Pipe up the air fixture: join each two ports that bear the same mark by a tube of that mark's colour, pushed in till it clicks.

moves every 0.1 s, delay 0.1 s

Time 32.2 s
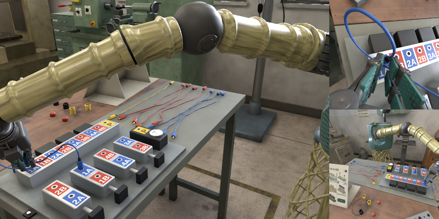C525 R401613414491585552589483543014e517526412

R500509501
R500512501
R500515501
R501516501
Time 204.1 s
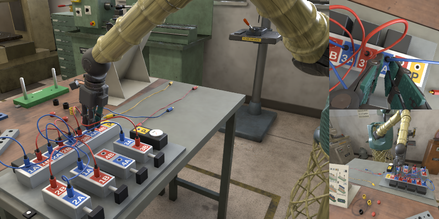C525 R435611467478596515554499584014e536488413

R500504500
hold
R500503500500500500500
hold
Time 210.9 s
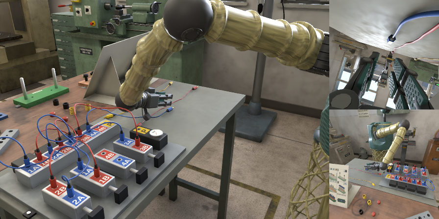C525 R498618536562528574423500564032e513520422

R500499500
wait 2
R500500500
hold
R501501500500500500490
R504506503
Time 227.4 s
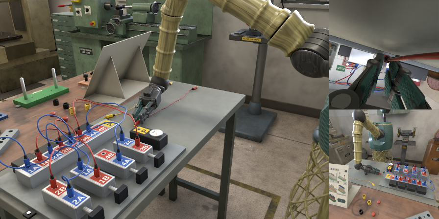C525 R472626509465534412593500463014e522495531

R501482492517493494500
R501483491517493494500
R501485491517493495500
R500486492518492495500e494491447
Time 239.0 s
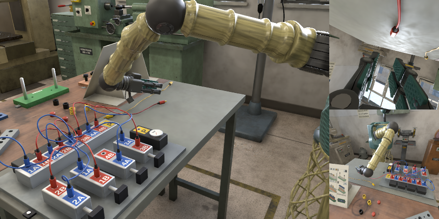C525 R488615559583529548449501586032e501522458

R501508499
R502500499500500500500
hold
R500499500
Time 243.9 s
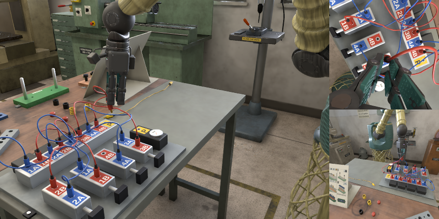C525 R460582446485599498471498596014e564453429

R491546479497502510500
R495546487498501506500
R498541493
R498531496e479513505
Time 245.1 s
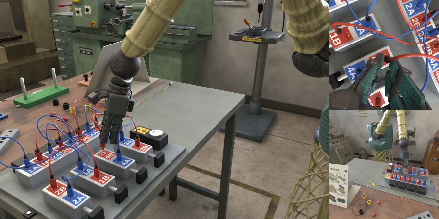C525 R456608437473596495473498596014e550461432

R498506501
R499506500
R500505500
R501505500
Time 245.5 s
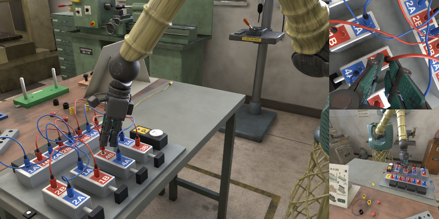C525 R455611438473596495473498596014e547462433

R501505500
R501505500
R500505500
R500505500
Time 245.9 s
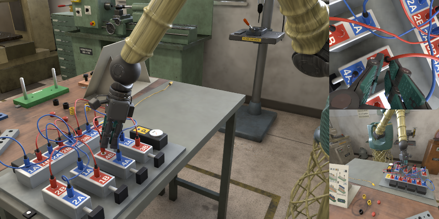C525 R456612438472596495473498596014e546463434

hold
hold
R500508500
R500512500
R499515500
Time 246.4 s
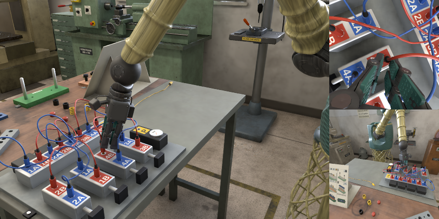C525 R456613438472596494473498596014e545463434

R499517500
R499521500
R499523500
R499521500
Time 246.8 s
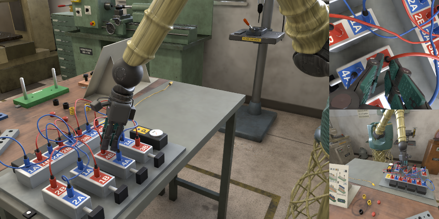C525 R456614438470595494473497596014e544463436

R499518500
R499514500
R499509500
R499505500
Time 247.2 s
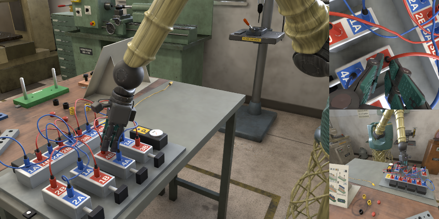C525 R456615438469595494473498596014e543463438

R500501500e502504488
R500499500e502502491
Re501501494
R500499500
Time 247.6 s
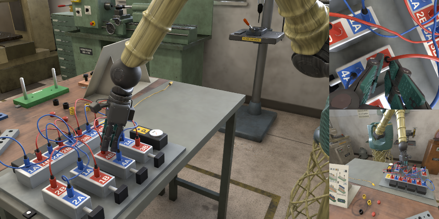C525 R456615438472596494473498596014e545464435

R500499500500500500500
hold
hold
R500499500500500500510
R500499500500500500507
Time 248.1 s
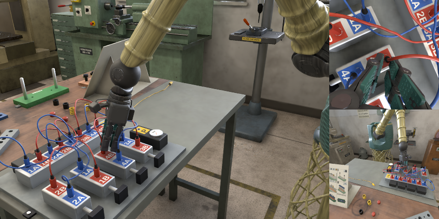C525 R456615438473596494473498596014e544464434

hold
hold
R502494500
R505482501
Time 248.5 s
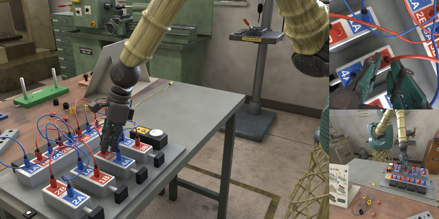C525 R456614438473596494473498596022e545464434

R510468502
R513456503e534478492
R513452503501502499500
R512453502501506497500
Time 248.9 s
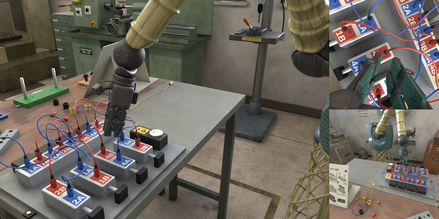C525 R460599439473596494474498596022e555457433

R509461504501510494500
R505471508502514492500
R501482513502516491500
R499489516501516490500
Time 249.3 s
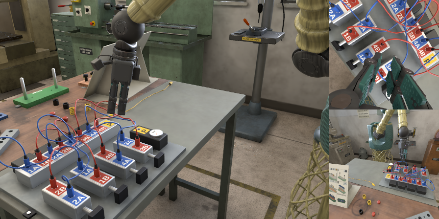C525 R463583441481598500490498599022e568454422

R499492518500517490510e490514487
R499493519500517491500e487514491
R498495519499516491500e484512498
R497496519498516491500
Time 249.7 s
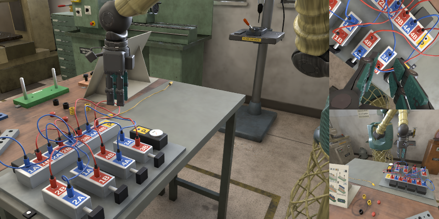C525 R463580448493600502512498599032e565459416

R497498521498516491500
R497498521498517491500
R497498520497517491500
R496499521496516492500
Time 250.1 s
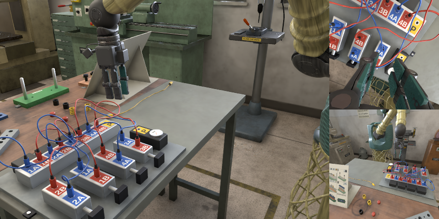C525 R461578458509600498539498592032e556463419

R496499521495516493500
R496499522495516493500e479506519
R497500522495516492500
R496500521494516493500
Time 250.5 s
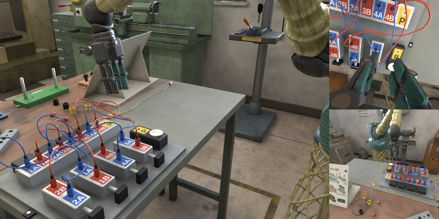C525 R460578468518597487560499580032e547466428

R496500522494517494500
R496499523493517494500
R496499523493516494500
R496499523493516495500
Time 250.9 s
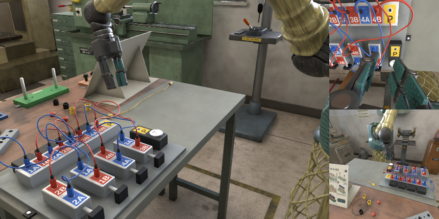C525 R458578478523593472579499562032e538467440

R496500523493516496500e487503529
R497500523492516496500e487503530
R497501524492516496500e489502532
R497501524491517497500e491501533
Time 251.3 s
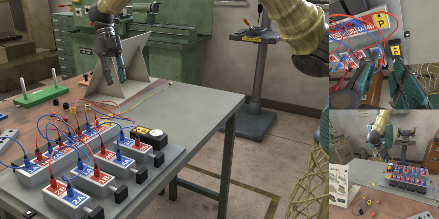C525 R456578488521588457591499541032e532468453

R496502524491517498500
R497502524491516498500
R497504524491516498500
R497506523491517499500
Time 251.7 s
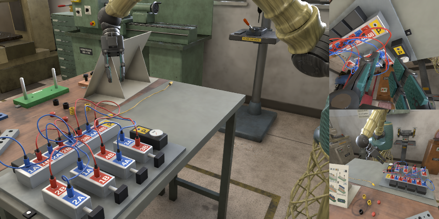C525 R454580499511580441599499517032e528469468

R496507523491517500500
R497508523492516500500e497503530
R497510522492516501500e498504528
R497511520491517502500e499504530
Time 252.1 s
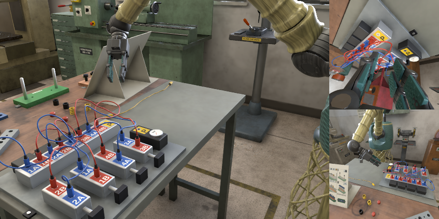C525 R452583509495571430600499492032e527470483

R497513519491517502500
R497514519492516502500
R497515517492516503500
R496517515492517504500
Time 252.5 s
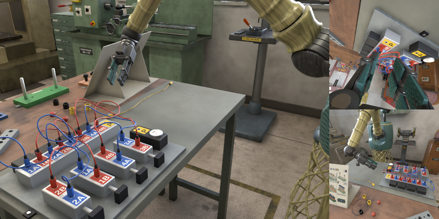C525 R451590518475561425595499468032e527472496

R497518514492517504500
R497519513492517505500e501508527
R497519510493517505500
R497520508493517505500
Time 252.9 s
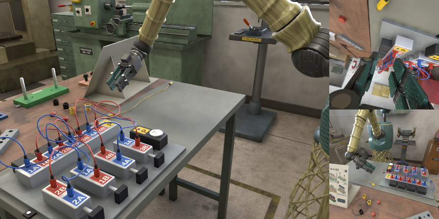C525 R449598524452549428583500445032e527475509

R498520507493516506500
R498521507494516507500
R497522507494517507500e500515526
R497524506495517507500
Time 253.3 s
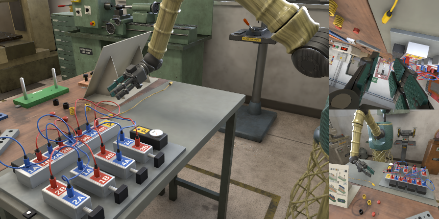C525 R447608528431537438567500426032e529480522

R497525506496514506500
R496525506497509504500
R497519505499505502500
R499508502
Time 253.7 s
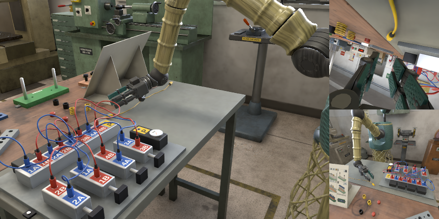C525 R445619530418528449553500415032e527489533

R501500499500500500500
hold
hold
hold
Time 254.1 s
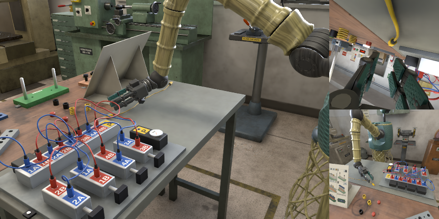C525 R445621532418528450552500415032e527490534

hold
R503496496
R503496495
R503497496
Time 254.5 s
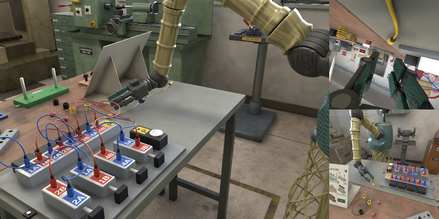C525 R445620531418528450552500415032e527489533

hold
R501500499
hold
R499502500500500500490
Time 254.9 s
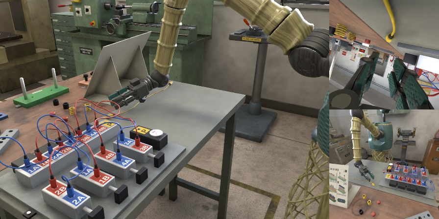C525 R446619530418528450552500415032e528488533

R497507500
R493514499
R491519499
R492521501
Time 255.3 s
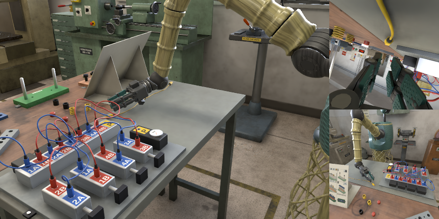C525 R444622529418528450552501415022e526492535

R495520502
R499516500
R501509498
R502503497
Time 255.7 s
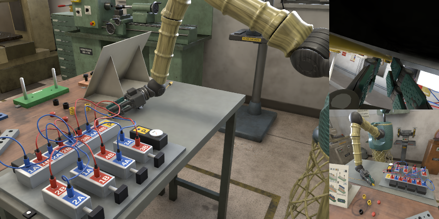C525 R442630530418527449552500415022e524499539

R502503497500500500490
R502503497500500499490
R502503498500500499490
R501503500501500499492
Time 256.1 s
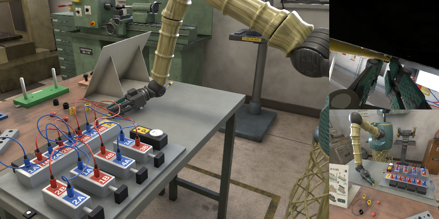C525 R442630529418527450552500415015e524500540

R500503501500499499492
R500503501500499499493
hold
hold
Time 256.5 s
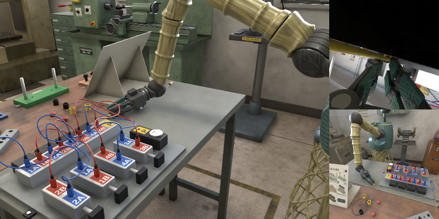C525 R443630529418527449553500415014e524501540

hold
hold
R500493500502500497500e499488487
R499483500504498495500e500476476
R498478497506495491500
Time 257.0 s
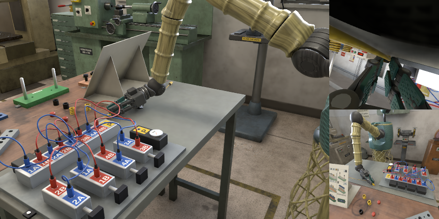C525 R442628529419530449553500415015e524499538

R499479495508493488500
R499480494510492487500
R500481493511491488500
R500482493512491488500e492489459
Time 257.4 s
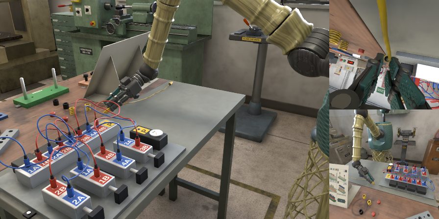C525 R440621529432549446562500422015e524485522

R500484493512491488500e489496458
R499485493512491489500e488502461
R499486494512490489500e487507464
R499487495512490489500e486511466
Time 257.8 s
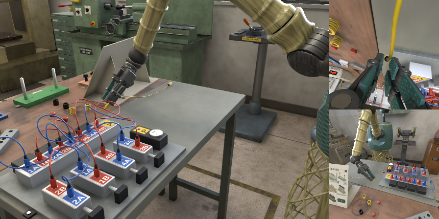C525 R440614527450569448572501431015e523478501

R498489496511490490500e486513467
R498491497511489491500e487514468
R498492498512488492500e489513469
R498493499512488493500e492510468
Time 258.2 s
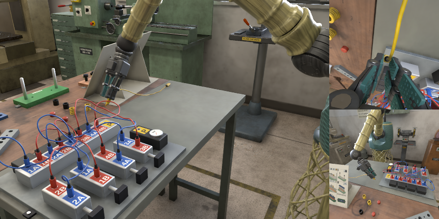C525 R440608524466582454582501442015e520479484

R498493498511488493500
R502490494511487494500
R506488490512487495500
R509490486512486496500
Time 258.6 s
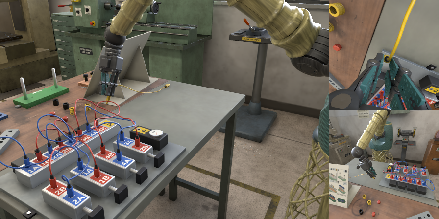C525 R439605523483592465591501459015e518482470

R510495484511485497500
R510499484511485498500e501508469
R509503485511485498500
R507505487510485498500
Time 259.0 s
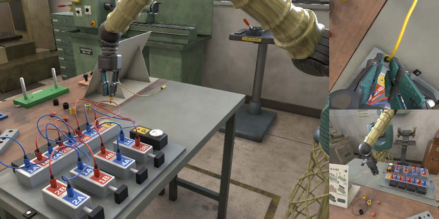C525 R444602516495598481598502483015e519483455

R506507489509485499500
R506505487508484500500
R507501484508484501500
R508500485508484501500e509501474
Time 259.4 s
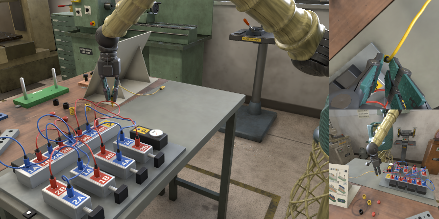C525 R446605510499600494600502507015e521485444

R507501486508483501500
R506503488507483501500
R505503489507483502500
R505501488506483503500
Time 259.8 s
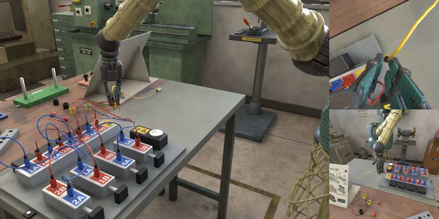C525 R449606504497600505595501532015e526484434

R505501488505483503500
R504501489505483503500
R503502490505483503500e511491494
R503502490505483504500e511489498
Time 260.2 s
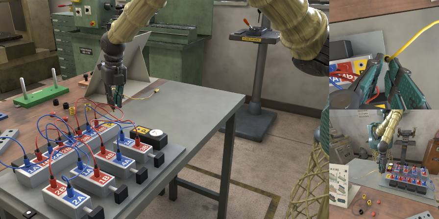C525 R450606500490599511583502556015e531480430

R502501490504482504500e510486504
R502500491504482504500
R500500490503483504500
R497501485502486503500
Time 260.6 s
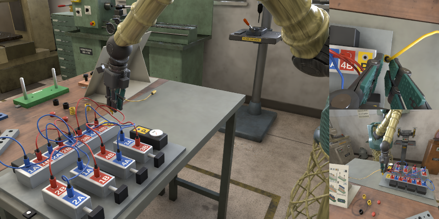C525 R451607496481597514565502576015e535475431

R493501480502489503500
R490501477501494502500
R490500478
R494499487
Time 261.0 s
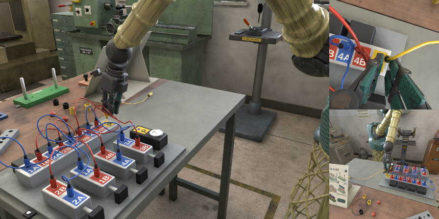C525 R447608487476596513554502584015e537472432

hold
R500500500
hold
hold
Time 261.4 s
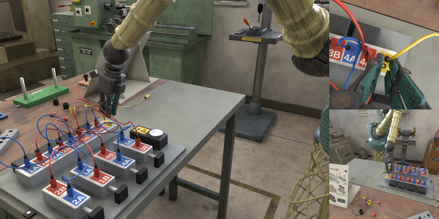C525 R446608485476596513554502584015e537473430

hold
hold
R500501502
R499502502
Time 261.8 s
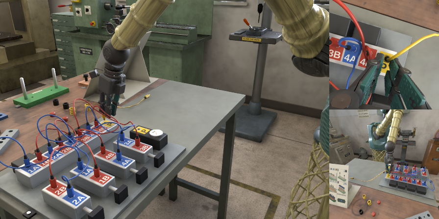C525 R446608485476596513554502584015e537473430

R499501501
hold
hold
R501499499
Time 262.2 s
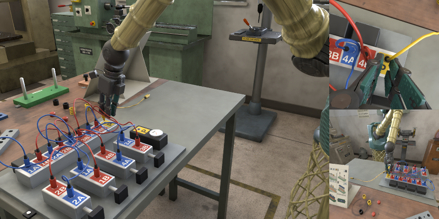C525 R446609486476596513554502584015e537473431

R502500499
hold
R502501498
R501502498
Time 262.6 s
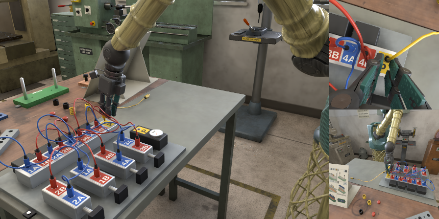C525 R446609485476596513554502584015e537473431

R501504499
R500505500
R500505501
R500504500
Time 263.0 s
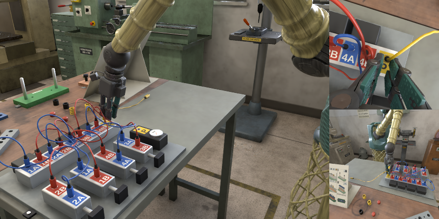C525 R446611485476596513554502584015e536474431

R501504500
hold
hold
hold
R500507499e496506497
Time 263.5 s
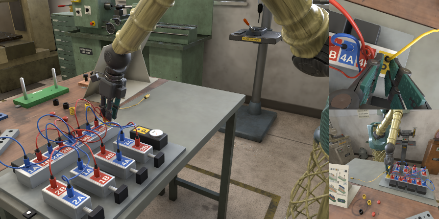C525 R447611485476596513554502584015e536474432

R500511500
R500514500
R500515500
R499519500
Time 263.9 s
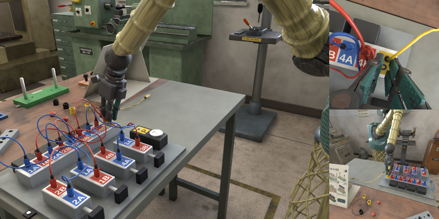C525 R447613485475596514554502584014e535475431

R499522500
hold
hold
R500513501
